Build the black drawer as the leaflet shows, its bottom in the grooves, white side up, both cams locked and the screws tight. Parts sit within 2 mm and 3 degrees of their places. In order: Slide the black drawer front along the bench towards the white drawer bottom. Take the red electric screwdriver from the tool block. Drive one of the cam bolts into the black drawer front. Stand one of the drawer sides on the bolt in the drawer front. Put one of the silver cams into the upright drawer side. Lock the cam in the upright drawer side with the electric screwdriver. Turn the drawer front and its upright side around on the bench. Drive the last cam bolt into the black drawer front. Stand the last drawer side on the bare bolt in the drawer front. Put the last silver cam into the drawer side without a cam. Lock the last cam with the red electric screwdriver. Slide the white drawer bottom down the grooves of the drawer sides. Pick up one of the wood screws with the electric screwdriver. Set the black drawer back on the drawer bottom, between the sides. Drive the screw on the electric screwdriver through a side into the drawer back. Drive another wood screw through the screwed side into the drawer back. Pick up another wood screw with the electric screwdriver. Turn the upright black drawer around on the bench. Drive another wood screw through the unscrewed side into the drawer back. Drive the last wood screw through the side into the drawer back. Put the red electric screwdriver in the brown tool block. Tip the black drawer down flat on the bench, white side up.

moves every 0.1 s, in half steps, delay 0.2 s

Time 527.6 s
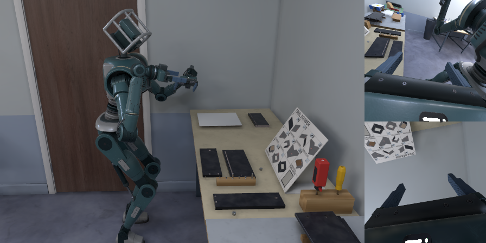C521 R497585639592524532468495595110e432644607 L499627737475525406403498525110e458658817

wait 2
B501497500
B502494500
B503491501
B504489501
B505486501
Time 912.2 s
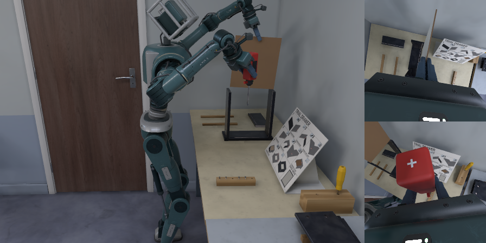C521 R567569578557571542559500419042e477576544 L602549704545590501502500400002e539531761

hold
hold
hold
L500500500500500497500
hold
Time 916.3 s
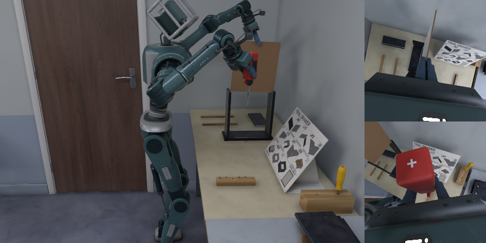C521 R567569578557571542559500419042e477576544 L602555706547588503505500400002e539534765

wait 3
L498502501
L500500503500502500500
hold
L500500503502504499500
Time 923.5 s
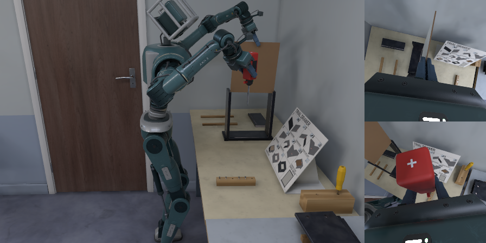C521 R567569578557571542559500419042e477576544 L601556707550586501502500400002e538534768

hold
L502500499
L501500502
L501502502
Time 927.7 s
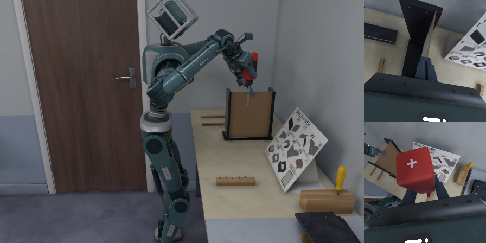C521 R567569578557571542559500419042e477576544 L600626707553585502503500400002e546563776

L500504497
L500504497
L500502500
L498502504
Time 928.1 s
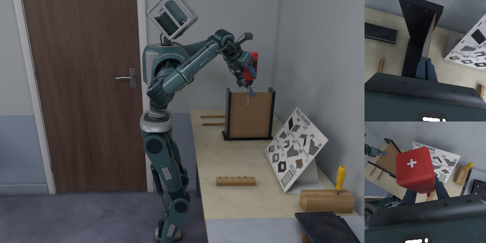C521 R567569578557571542559500419042e477576544 L600628707553585502503501400002e547563775

L500504503
L498506501
hold
L498504501
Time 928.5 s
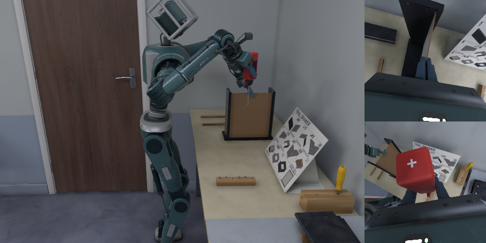C521 R567569578557571542559500419042e477576544 L600628707554584502503500400002e547564775

hold
hold
L500506500500500500523
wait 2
L500498500
hold
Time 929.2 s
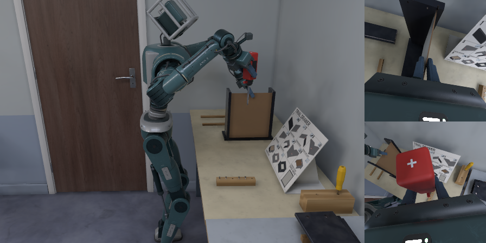C521 R567569578557571542559500419042e477576544 L600629707553585502503500400018e547564775

hold
hold
hold
R490540497500504500500 L496476501
R483580493502508499500e432520511 L493450500
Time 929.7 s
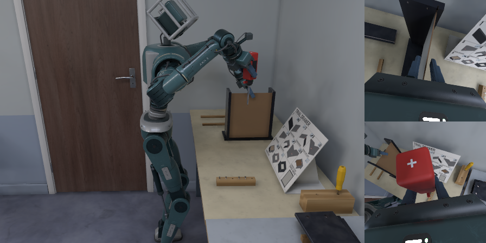C521 R567569578557571542559500419042e477576544 L600629707554584502503500400025e547564775

R476596490502510499500e420524515 L490438500e489466505
R477594492500510500500e425520519 L490440500
R480596492500510500500e432516521 L494440502
R480598492500510500500 L494446502
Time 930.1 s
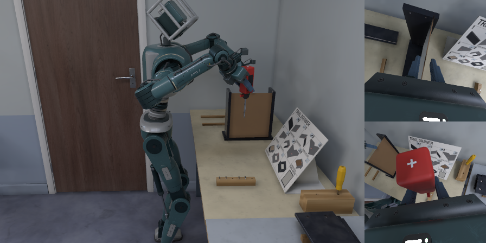C521 R562588577560570538554500416042e462580547 L598617707554584502503500400025e545558776

R479596491500510500500 L496464501
R477596492500510500500
R478596493502510499500
R480596492502510499500e465502520
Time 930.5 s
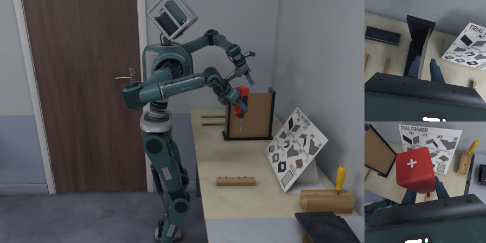C521 R558609575563570534547500412042e449582552 L597609707553584502503500400025e543554777

R479594491500512500500e475506517
R479594491500510500500e478504513
R480590492500510500500e487502509
R483580493501508502500e495502503 L500500500
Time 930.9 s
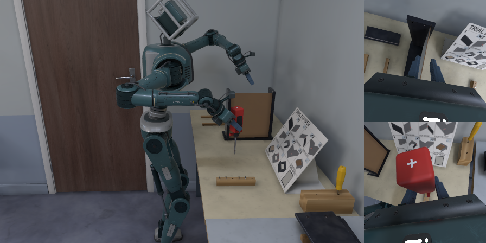C521 R554630574565570530541501409042e443582555 L597610707553584502503500400025e543554777

R487552495500506500500e500502503
R493526497e498502501
R497506500500502500500
L500500500
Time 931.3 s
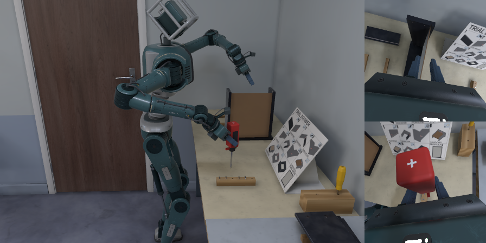C521 R551642573567570527537501407042e442583556 L597610707553584502503500400025e543554777

R500498500
hold
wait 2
R530508515
R560520529
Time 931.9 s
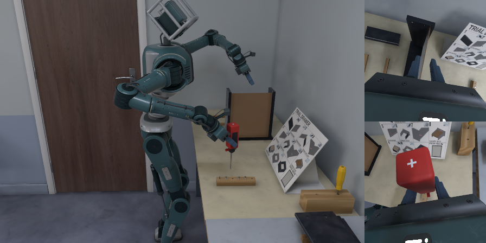C521 R551643573566570527536501407042e442583556 L597610707553584502503500400025e543555777

R574526536e592502457
R569526532
R548528523
R525534512
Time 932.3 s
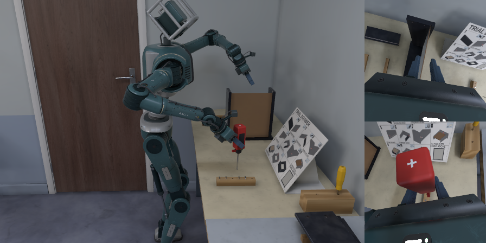C521 R563647578566570527536501407042e460582547 L597610707553585502503500400025e543554777

R511526505e534494493
R504512502e519492496
R501502502e506494498
hold
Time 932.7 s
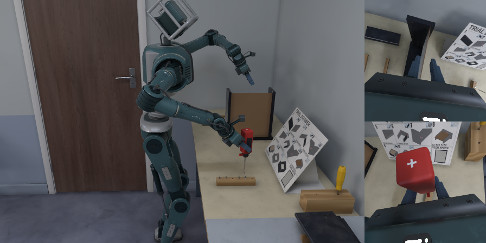C521 R568653581566570527536501407042e468581545 L597610707553584502503500400025e543554777

hold
hold
R501504502
R502510503
R501512502e512492496
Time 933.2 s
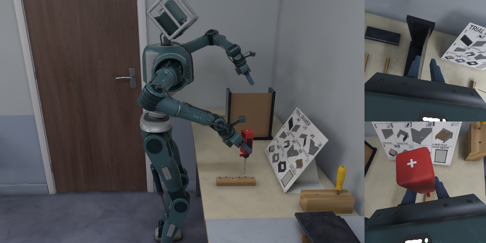C521 R568654581566570526536501407042e468581545 L597610707553584502503500400025e543554777

R500510500e512488496
R498508501e512496499
R500504503
R500502500
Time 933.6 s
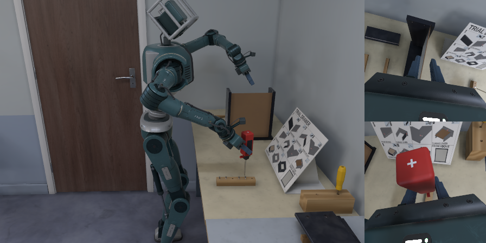C521 R568656581566570526536501407042e471580545 L597610707553584502503500400025e543554777

hold
hold
R498498501
hold
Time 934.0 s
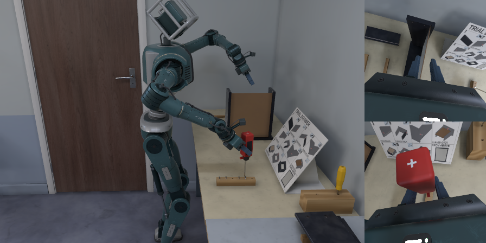C521 R568657581566570526536501407042e471580545 L597610707553584502503500400025e543554777

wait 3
R498502501
R498504501
R501504502
R501504502
hold
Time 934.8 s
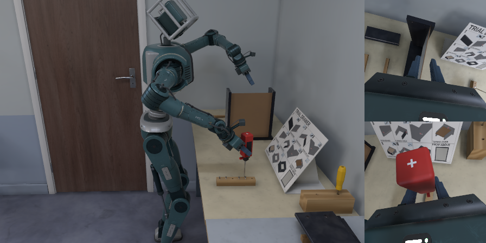C521 R568658581567570527536501407042e472580544 L597610707553584502503500400025e543554777

hold
hold
R506496501
R510494500
R508496501
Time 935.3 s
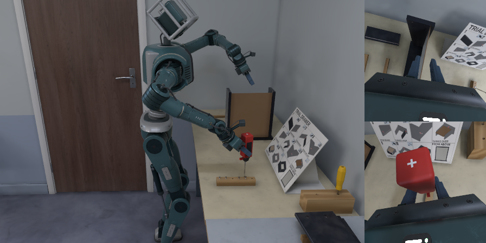C521 R568658581566570526536501407042e472580544 L597610707553584502503500400025e543554777

R503500500
R500502500
R500504500e509494499
R500504500
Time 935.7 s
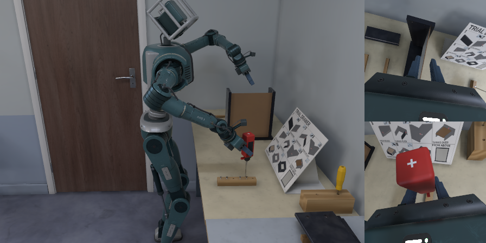C521 R570658582566570526536501407042e474580544 L597610707553584502503500400025e543554777

R500504500
hold
hold
hold
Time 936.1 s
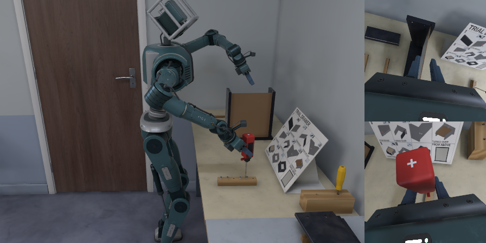C521 R570659581566570526536501407042e475579544 L597610707553584502503500400025e543554777

R498490501
R500484503
R504482502
R506484501
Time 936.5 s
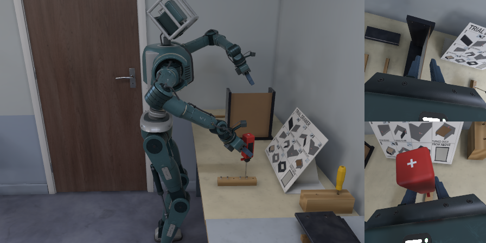C521 R570658581566570526536501407042e474579544 L597610707553584502503500400025e543554777

R506488501
hold
hold
hold
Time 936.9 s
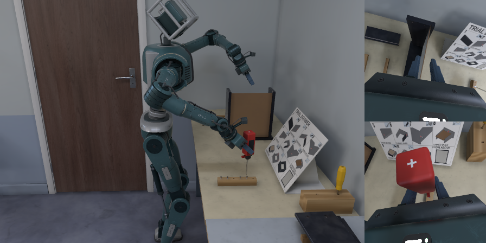C521 R571656582566570526536501407042e474579544 L597610707553584502503500400025e543554777

R500500500
R503502500
R504502499
R504502499
R503504500
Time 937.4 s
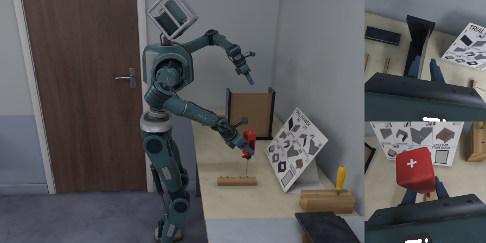C521 R571656582566570526536501407042e475579544 L597610707553584502503500400025e543554777

R500504500
R500504500
R500504500
R500502500
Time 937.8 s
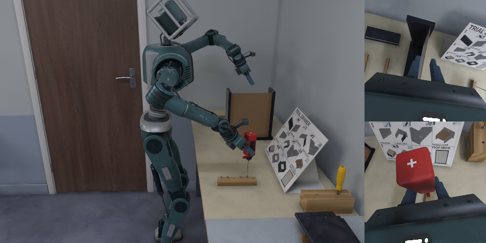C521 R572657582566570526536501407042e476579544 L597610707553584502503500400025e543554777

hold
hold
R497498500
hold
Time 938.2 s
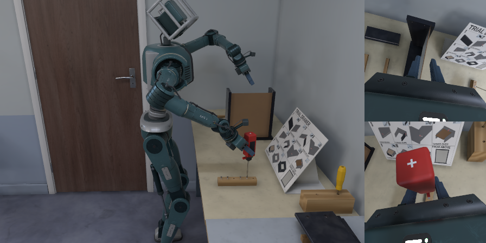C521 R572658582566570526536501407042e476579544 L597610707553584502503500400025e543554777

R497500500
R500502500
R500504500
R500506500
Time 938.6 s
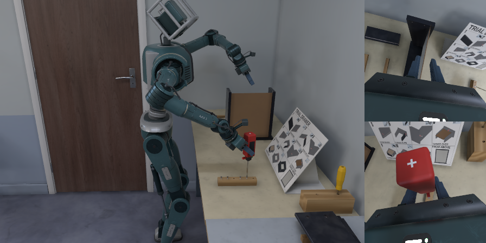C521 R571658582567570527536501407042e476579544 L597610707553584502503500400025e543554777

hold
R499506498
hold
hold
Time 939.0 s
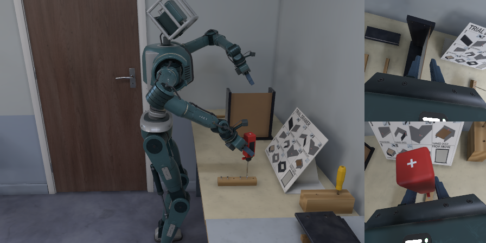C521 R571658582567570527536501407042e476579544 L597610707553584502503500400025e543554777

hold
hold
hold
hold
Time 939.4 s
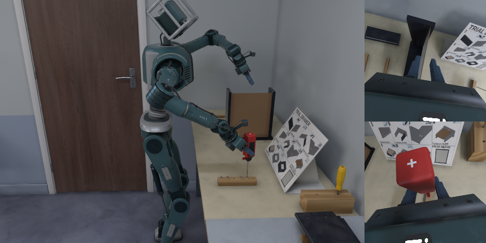C521 R571658582567569527536501407042e476579544 L597610707553584502503500400025e543554777

hold
hold
hold
hold
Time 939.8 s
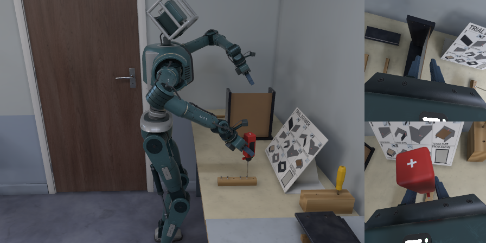C521 R571658582567569527536501407042e476579544 L597610707553584502503500400025e543554777

hold
hold
hold
hold
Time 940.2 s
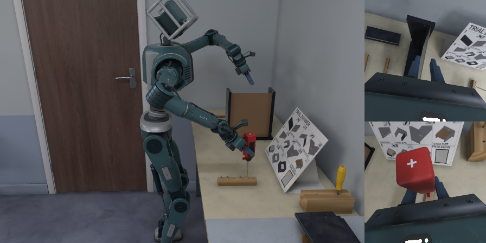C521 R571658582567569527536501407042e476579544 L597610707553584502503500400025e543554777

hold
hold
hold
hold
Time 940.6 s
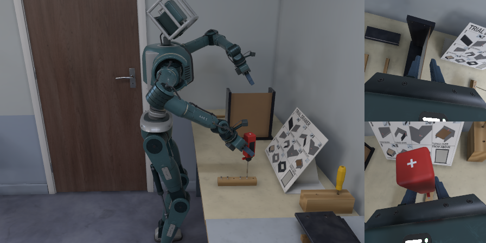C521 R571658582567569527536501407042e476579544 L597610707553584502503500400025e543554777

hold
hold
hold
hold
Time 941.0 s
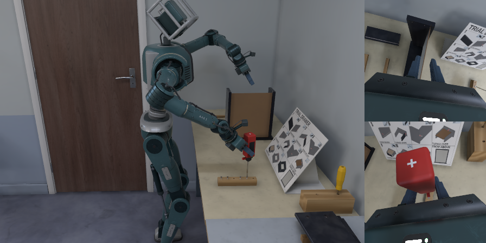C521 R571658582567569527536501407042e476579544 L597610707553584502503500400025e543554777

hold
hold
hold
hold
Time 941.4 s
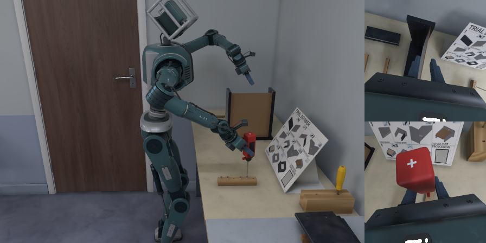C521 R571658582567569527536501407042e476579544 L597610707553584502503500400025e543554777

hold
hold
hold
hold
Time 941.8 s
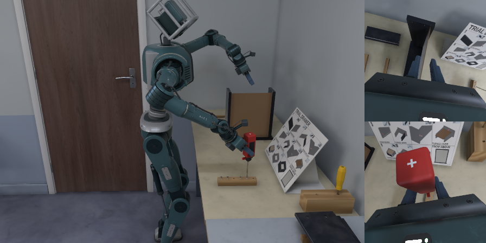C521 R571658582567570527536501407042e476579544 L597610707553584502503500400025e543554777

hold
hold
hold
hold
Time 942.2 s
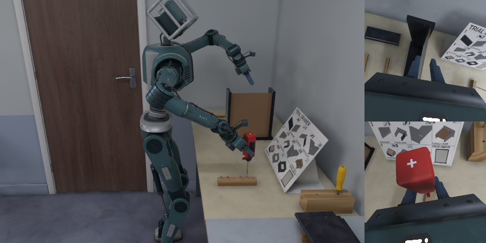C521 R571658582567570527536501407042e476579544 L597610707553584502503500400025e543554777

hold
hold
hold
hold
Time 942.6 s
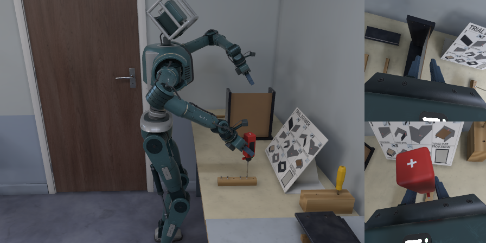C521 R571658582567570527536501407042e476579544 L597610707553584502503500400025e543554777

hold
R500502500
hold
hold
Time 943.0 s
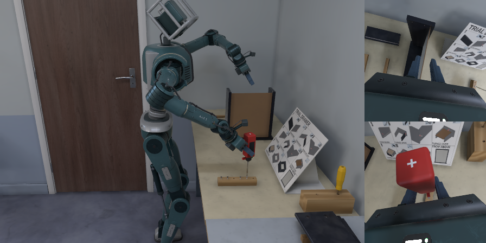C521 R571658582567570527536501407042e476579544 L597610707553584502503500400025e543554777

hold
hold
hold
hold
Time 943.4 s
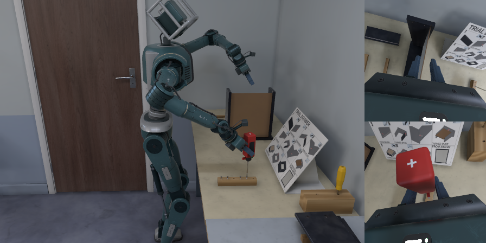C521 R571658582567570527536501407042e476579544 L597610707553584502503500400025e543554777

hold
hold
hold
hold
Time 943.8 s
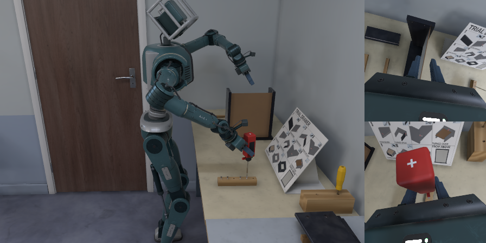C521 R571658582567570527536501407042e476579544 L597610707553584502503500400025e543554777

hold
hold
hold
hold
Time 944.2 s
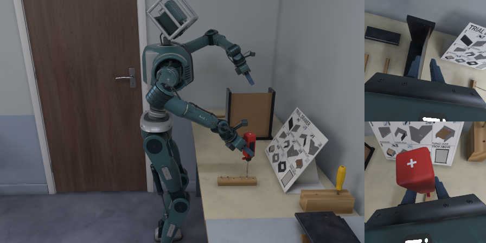C521 R571658582567570527536501407042e476579544 L597610707553584502503500400025e543554777

hold
hold
hold
hold
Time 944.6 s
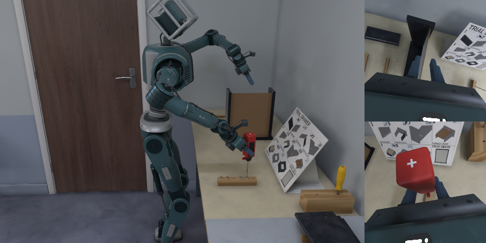C521 R571658582567570527536501407042e476579544 L597610707553584502503500400025e543554777

hold
hold
hold
hold
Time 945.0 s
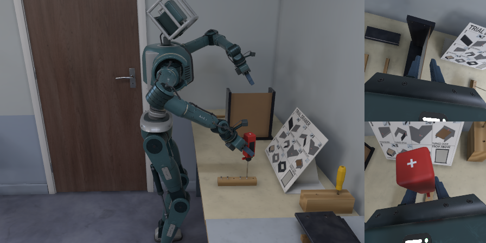C521 R571658582567570527536501407042e476579544 L597610707553584502503500400025e543554777

hold
hold
hold
hold
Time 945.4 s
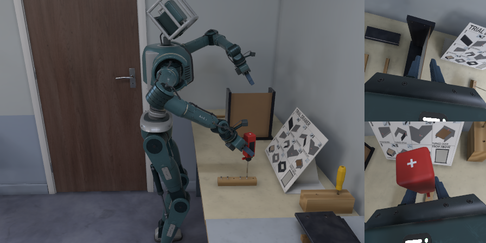C521 R571658582567570527536501407042e476579544 L597610707553584502503500400025e543554777

hold
hold
hold
hold
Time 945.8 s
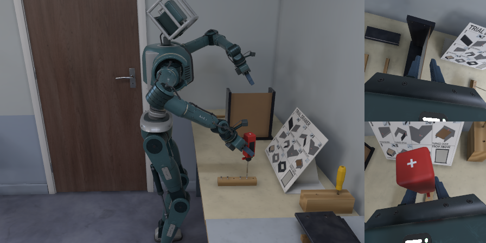C521 R571658582567570527536501407042e476579544 L597610707553584502503500400025e543554777

hold
hold
hold
hold
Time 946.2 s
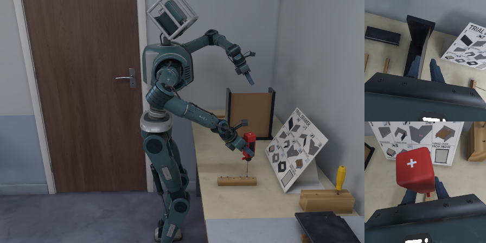C521 R571658582567570527536501407042e476579544 L597610707553584502503500400025e543554777

hold
hold
hold
hold
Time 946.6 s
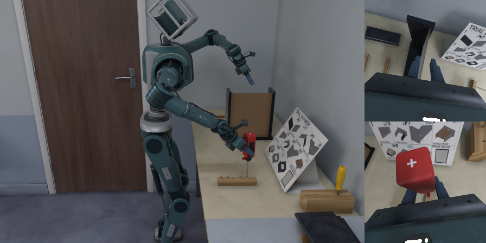C521 R571658582567570527536501407042e476579544 L597610707553584502503500400025e543554777

hold
hold
hold
hold
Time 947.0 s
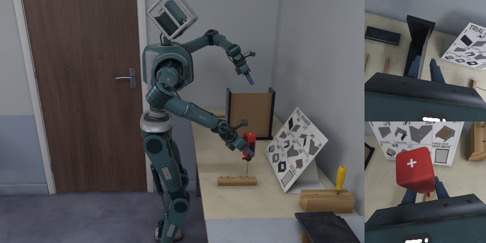C521 R571658582567570527536501407042e476579544 L597610707553584502503500400025e543554777

hold
hold
hold
hold
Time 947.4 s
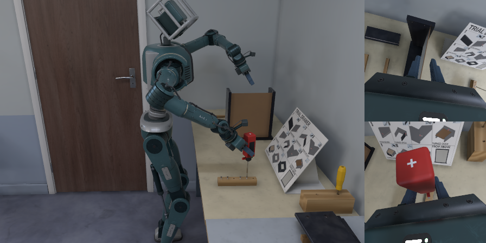C521 R571658582567570527536501407042e476579544 L597610707553584502503500400025e543554777

hold
R499504498
hold
R499506498
